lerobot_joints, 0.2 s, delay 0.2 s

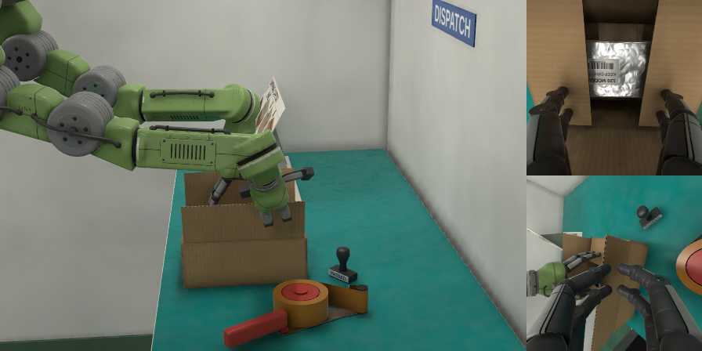R joints 10 8 54 25 78 -101 102, 614 -108 193, 19 71 -68, 15 -71 -69, 7, tips 18 -11 146, 18 12 147, -18 11 146, -18 -11 147. L joints -15 11 41 40 35 -110 49, 563 73 114, 1 1 -100, -100 3 -1, 126, tips 18 74 147, 18 -73 147, -18 -72 147, -18 74 146. Torso joints 831. Base. Camera 450 -1563 765, 9 94 -32, 99 -11 -2
{"right_j1.pos": 10.2, "right_j2.pos": 7.8, "right_j3.pos": 53.6, "right_j4.pos": 25.0, "right_j5.pos": 78.4, "right_j6.pos": -100.8, "right_j7.pos": 102.4, "right_grip.pos": 6, "right_thumb_x.pos": 18.2, "right_thumb_y.pos": -11.4, "right_thumb_z.pos": 146.2, "right_index_x.pos": 18.4, "right_index_y.pos": 11.8, "right_index_z.pos": 146.5, "right_middle_x.pos": -18.4, "right_middle_y.pos": 11.3, "right_middle_z.pos": 146.4, "right_ring_x.pos": -18.4, "right_ring_y.pos": -11.3, "right_ring_z.pos": 146.8, "left_j1.pos": -14.9, "left_j2.pos": 11.2, "left_j3.pos": 40.5, "left_j4.pos": 39.5, "left_j5.pos": 34.8, "left_j6.pos": -110.4, "left_j7.pos": 48.6, "left_grip.pos": 100, "left_thumb_x.pos": 18.1, "left_thumb_y.pos": 74.0, "left_thumb_z.pos": 146.6, "left_index_x.pos": 18.4, "left_index_y.pos": -73.3, "left_index_z.pos": 146.9, "left_middle_x.pos": -18.4, "left_middle_y.pos": -72.0, "left_middle_z.pos": 147.2, "left_ring_x.pos": -18.4, "left_ring_y.pos": 74.4, "left_ring_z.pos": 146.4, "t1.pos": 830.8, "forward.pos": 0.0, "left.pos": 0.0, "turn_left.pos": 0.0}

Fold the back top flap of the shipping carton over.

{"right_j1.pos": 4.9, "right_j2.pos": 7.1, "right_j3.pos": 51.8, "right_j4.pos": 25.8, "right_j5.pos": 75.2, "right_j6.pos": -93.8, "right_j7.pos": 101.9, "right_grip.pos": 6, "right_thumb_x.pos": 18.3, "right_thumb_y.pos": -11.6, "right_thumb_z.pos": 146.2, "right_index_x.pos": 18.4, "right_index_y.pos": 12.4, "right_index_z.pos": 147.2, "right_middle_x.pos": -18.4, "right_middle_y.pos": 11.0, "right_middle_z.pos": 146.3, "right_ring_x.pos": -18.4, "right_ring_y.pos": -11.4, "right_ring_z.pos": 146.8, "left_j1.pos": -14.9, "left_j2.pos": 11.6, "left_j3.pos": 39.9, "left_j4.pos": 39.0, "left_j5.pos": 34.8, "left_j6.pos": -110.2, "left_j7.pos": 48.5, "left_grip.pos": 100, "left_thumb_x.pos": 18.3, "left_thumb_y.pos": 74.7, "left_thumb_z.pos": 146.1, "left_index_x.pos": 18.4, "left_index_y.pos": -71.5, "left_index_z.pos": 147.8, "left_middle_x.pos": -18.4, "left_middle_y.pos": -70.3, "left_middle_z.pos": 148.2, "left_ring_x.pos": -18.4, "left_ring_y.pos": 74.2, "left_ring_z.pos": 146.8, "t1.pos": 830.6, "forward.pos": -0.1, "left.pos": 0.0, "turn_left.pos": 0.0}
